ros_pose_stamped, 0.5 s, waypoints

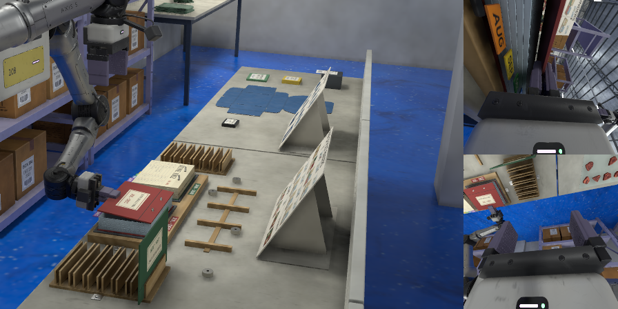R 420 -280 540, 0 0 -100, 0 -100 0, 94. L 278 131 86, 100 1 -10, 10 0 100, 4. Base. Camera 920 -1575 862, -17 93 -33, 98 20 6
right_pose: {position: {x: 0.4195, y: -0.2802, z: 0.5401}, orientation: {x: 1.000, y: 0.000, z: 0.000, w: 0.000}}
right_gripper: {position: 0.0940}
left_pose: {position: {x: 0.2778, y: 0.1307, z: 0.0857}, orientation: {x: 0.523, y: 0.525, z: 0.477, w: 0.473}}
left_gripper: {position: 0.0036}
base: {forward: 0.0000, left: 0.0000, turn_left: 0.000}

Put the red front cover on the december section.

right_pose: {position: {x: 0.4195, y: -0.2799, z: 0.5401}, orientation: {x: 1.000, y: 0.000, z: 0.000, w: 0.000}}
left_pose: {position: {x: 0.2778, y: 0.1307, z: 0.0817}, orientation: {x: 0.523, y: 0.525, z: 0.478, w: 0.473}}
left_gripper: {position: 0.0188}
